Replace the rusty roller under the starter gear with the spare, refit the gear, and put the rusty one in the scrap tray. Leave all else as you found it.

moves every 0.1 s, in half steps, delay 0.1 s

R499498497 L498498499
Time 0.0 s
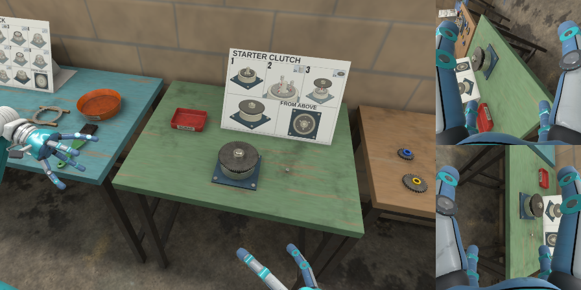C546 R519621287451554568572482567126t500427623i572500623m500572623r428500623e562657227 L409642368587543475462524410126t500573623i573500623m500427623r427500623e329674349

R499492497e500494491 L499492497
R499480497e498476481 L499478497e487474498
R499464497e497460474 L499462497e482454496
R499452497e497448474 L499452497e484444497
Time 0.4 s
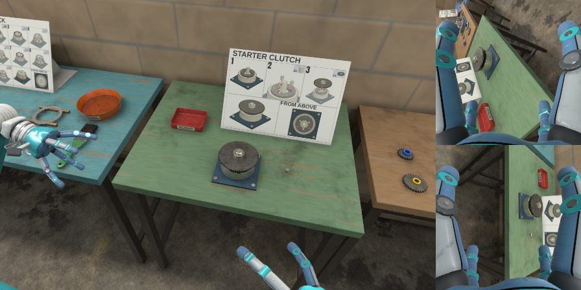C546 R519618287451554568572482567126t500427623i572500623m500572623r428500623e562655225 L408639368587543475462524410126t500573623i573500623m500427623r427500623e328672349

R499444497e499440479 L501444498e487440498
R498448499e499444484 L500448500e489444499
R500458500e497454487 L498456499e493452496
R500456500e497456487 L498458499e493454496
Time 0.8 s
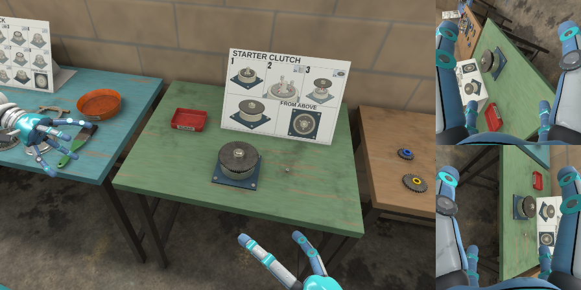C546 R519606287451554568572482567126t500427623i572500623m500572623r428500623e562639219 L408627368587543475462524410126t500573623i573500623m500427623r427500623e325656349

R500456500e498456490 L500458500e493454496
R500458500e498458490 L500458500e493454496
R500464500e496462489 L501462498e494458495
R501472498e495472488 L501472498e491464491
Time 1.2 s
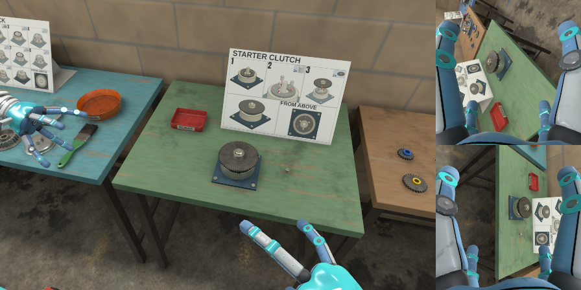C546 R519597287451554568572482567126t500427623i572500623m500572623r428500623e562629217 L409618368587543475462524410126t500573623i573500623m500427623r427500623e324646348

Re495488491 Le492480494
R498496499
hold
hold
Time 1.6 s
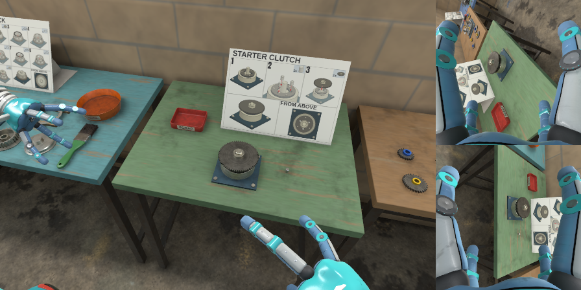C546 R519596287451554568572482567126t500427623i572500623m500572623r428500623e561628216 L409617368587543475462524410126t500573623i573500623m500427623r427500623e323644347

hold
B501500499
B507500494
B519500484
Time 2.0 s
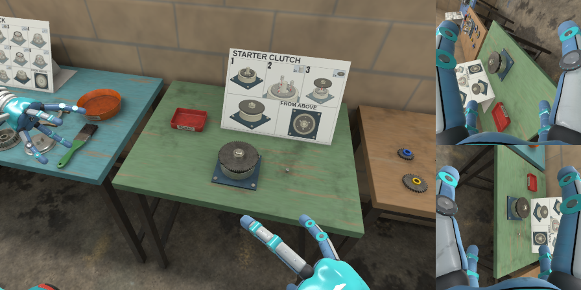C546 R519595287451554568572482567126t500427623i572500623m500572623r428500623e562628217 L409617369587543475462524411126t500573623i573500623m500427623r427500623e323643349

B531499472
R505500507 B542499462
B552498455
R500498500 L502498501 B558497451
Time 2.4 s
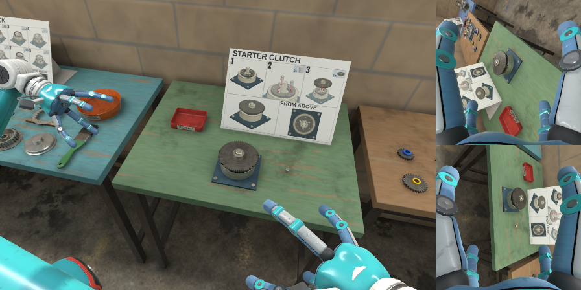C546 R528595293457554572578482560126t500427623i572500623m500572623r428500623e564628219 L425617383584543468455524414126t500573623i573500623m500427623r427500623e334644365

B560496451
B560495453
B556494461
B548494473
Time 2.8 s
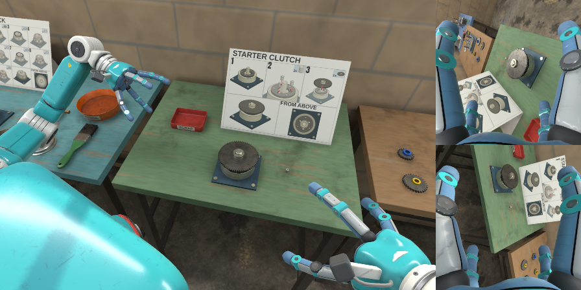C546 R543596298470554578587482546126t500427623i572500623m500572623r428500623e566628219 L457617405577543454441524423126t500573623i573500623m500427623r427500623e365643402

B538493486
L493496496 B525492500
R494496495 B512491513
hold
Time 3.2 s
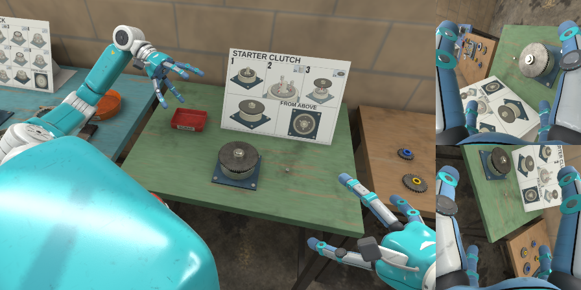C546 R552596301476554580590482539126t500427623i572500623m500572623r428500623e567628219 L475618415573544447434523428126t500573623i573500623m500427623r427500623e387644423

hold
hold
hold
hold
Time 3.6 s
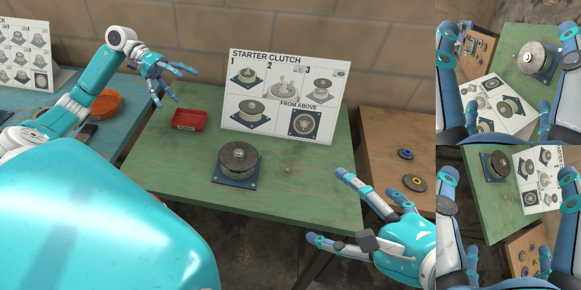C546 R552596303474554580589482541126t500427623i572500623m500572623r428500623e570628223 L472617415575543450437524426126t500573623i573500623m500427623r427500623e383644421

B500500500
Li503500499r497500499
Li510500495r490500495
Li515500492r485500492
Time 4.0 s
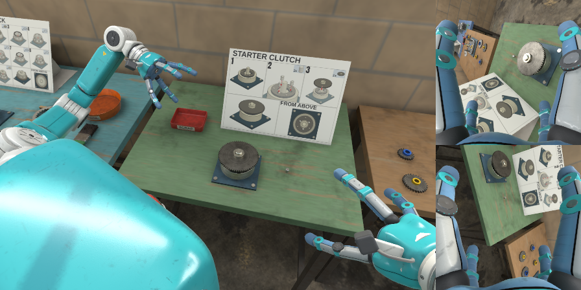C546 R551596303474554580589482541126t500427623i572500623m500572623r428500623e570628223 L471617414575543450437524426126t500573623i574500623m500427623r426500623e383644420

Li513500492r487500492
R499498497 Li511500493r489500493
L499496497i510500492r490500492
Li508500494r492500494
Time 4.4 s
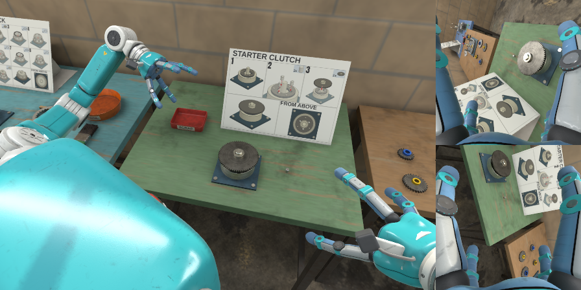C546 R552596303474554580589482541126t500427623i572500623m500572623r428500623e570628223 L471617415575543450437524426126t500573623i590500613m500427623r410500613e383644421

hold
hold
Ri503500499r497500499
Ri510500495r490500495
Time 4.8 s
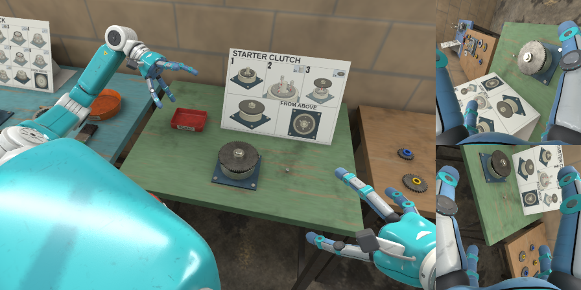C546 R552596303474554580589482541126t500427623i572500623m500572623r428500623e570628223 L472617415575543450437524426126t500573623i595500610m500427623r405500610e383643421

Ri512500494r488500494
Ri518500489r482500489
Ri514500490r486500490
Ri510500493r490500493
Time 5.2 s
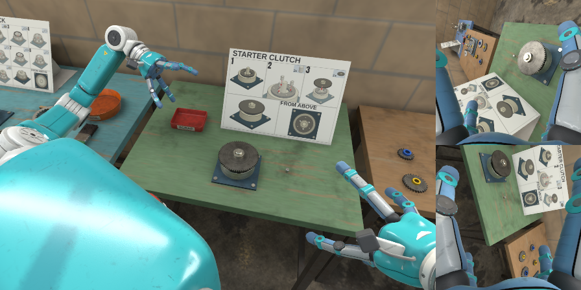C546 R552596303474554580589482541126t500427623i588500615m500572623r412500615e570628223 L472617415575543450437524426126t500573623i595500609m500427623r405500609e383643421

hold
Ri503500497r497500497
R498498499t500503500i503500497m500498500r497500497 Lt500497500m500503500
R495502506498500499500t500511500m500489500 Lt500489500m500511500
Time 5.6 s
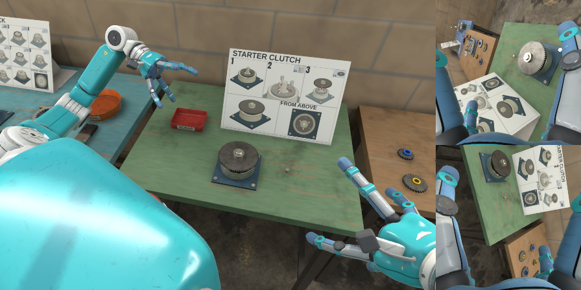C546 R552596303474554580589482541126t500428623i594500610m500572623r406500610e570628223 L472617415575543450437524426126t500573623i595500609m500427623r405500609e383643421

R491510518496500500500t500512500m500488500 L498498499t500488500m500512500
R485520539492500498500t500510500m500489500 Lt500490500m500511500
R478532558488502497500t500507499m500490499 Lt500493500m500511500
R471540573486502497500t500506500m500489500 Lt500494500m500511500
